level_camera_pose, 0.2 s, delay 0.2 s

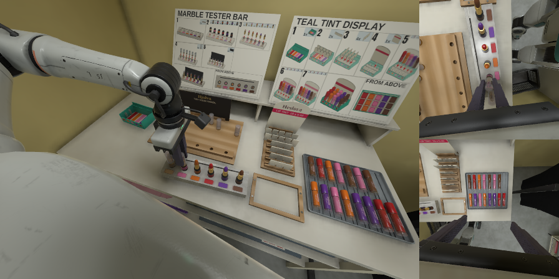R 438 204 86, 0 100 0, 88 0 -47, 128. L -91 398 259, 0 100 0, -26 0 -97, 21. Base. Head 28 49. Camera 1335, 0 76 65, 100 0 0
R610551271500600500588500453128 L477600315500600500474500403021 B500500500 E500500

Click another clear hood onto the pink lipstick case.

R609551271 L477600313500600500474500403010
